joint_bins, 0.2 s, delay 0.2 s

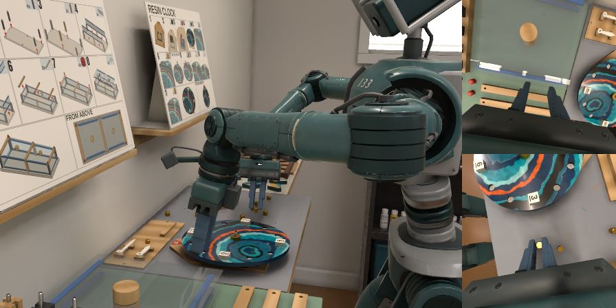R joints 91 52 -113 119 -89 48 -27, 375 -123 55, 0 41 -91, 100 0 0, 12. L joints 117 82 -121 125 -98 76 43, 383 347 141, 20 -1 -98, -1 -100 0, 35. Torso joints 441. Base. Camera 149 1116 482, 23 -95 -22, -97 -24 2

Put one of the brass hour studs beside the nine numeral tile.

125 90 134 107 126 127 148 0 128 128 128 129 128 128 128 82 128 128 128 128
